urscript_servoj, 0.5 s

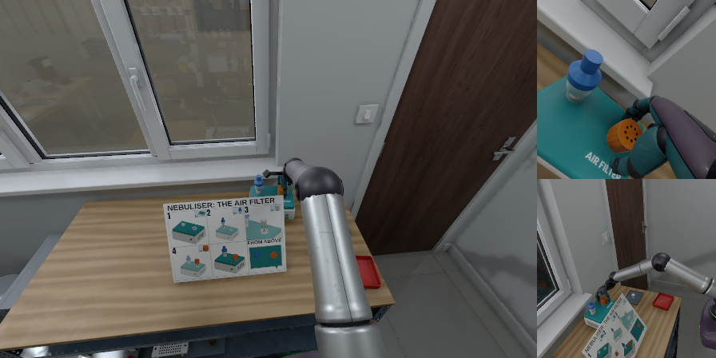R joints 1 66 -3 54 11 25 -10, 794 -11 974, -2 1 -100, 100 1 -2, 58, tips 15 10 124, 23 83 125, 6 84 125, -10 40 63, -21 39 57. Torso joints 797. Base. Camera 28 144 1693, 76 -9 -64, -11 -99 0
servoj([0.0199, 1.1450, -0.0584, 0.9417, 0.1888, 0.4345, -0.1795])
rq_move(101)
set_thumb([0.015, 0.010, 0.124])
set_index([0.023, 0.083, 0.125])
set_middle([0.006, 0.084, 0.125])
set_ring([-0.010, 0.040, 0.063])
set_little([-0.021, 0.039, 0.057])
set_torso([0.797])
set_base([0.000, 0.000, 0.0000])

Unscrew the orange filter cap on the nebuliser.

servoj([-0.3420, 1.3724, -0.7950, 0.6611, 0.2215, 0.9250, 1.1018])
rq_move(105)
set_thumb([0.015, 0.011, 0.124])
set_ring([-0.010, 0.040, 0.066])
set_little([-0.021, 0.039, 0.059])
set_base([0.000, 0.000, -0.0002])
